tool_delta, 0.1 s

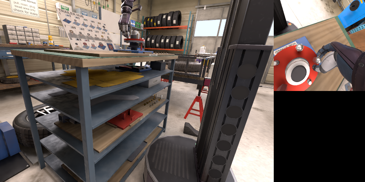R -64 -91 886, 10 93 37, -24 38 -89, 31, tips 12 17 104, 20 61 105, 5 61 105, -8 33 55, -18 32 50. Base. Camera 891, 2 30 95, 100 -5 0

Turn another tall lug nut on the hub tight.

R501500500499475438501t501499500m500500500r500500500l500500500 B500500500
